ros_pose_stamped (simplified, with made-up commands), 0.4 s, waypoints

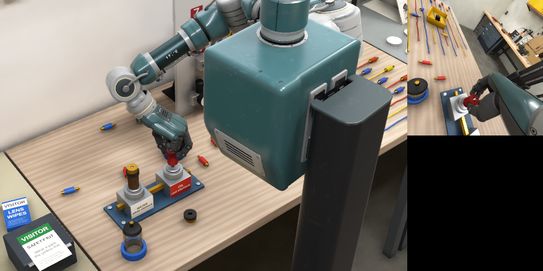R 408 -76 129, -1 0 -100, -81 -59 1, 19, tips 16 29 124, 23 62 125, 6 63 124, -10 43 56, -22 42 51. Base. Camera -480 708 1136, 55 -55 -63, -71 -71 1
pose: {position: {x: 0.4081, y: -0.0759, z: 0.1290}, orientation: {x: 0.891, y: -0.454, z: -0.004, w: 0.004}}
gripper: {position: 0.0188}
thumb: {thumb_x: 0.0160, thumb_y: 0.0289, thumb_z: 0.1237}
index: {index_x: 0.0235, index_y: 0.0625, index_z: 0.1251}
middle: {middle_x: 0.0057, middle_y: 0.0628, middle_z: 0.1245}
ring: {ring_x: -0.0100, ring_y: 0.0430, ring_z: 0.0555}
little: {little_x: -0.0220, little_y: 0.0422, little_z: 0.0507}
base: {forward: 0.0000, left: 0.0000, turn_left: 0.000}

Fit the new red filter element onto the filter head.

pose: {position: {x: 0.4084, y: -0.0761, z: 0.1130}, orientation: {x: 0.891, y: -0.455, z: -0.003, w: 0.003}}
gripper: {position: 0.0039}
thumb: {thumb_x: 0.0160, thumb_y: 0.0409, thumb_z: 0.1207}
index: {index_x: 0.0225, index_y: 0.0563, index_z: 0.1232}
middle: {middle_x: 0.0065, middle_y: 0.0570, middle_z: 0.1226}
ring: {ring_x: -0.0101, ring_y: 0.0432, ring_z: 0.0555}
little: {little_x: -0.0214, little_y: 0.0413, little_z: 0.0511}
base: {forward: 0.0000, left: -0.0002, turn_left: 0.000}
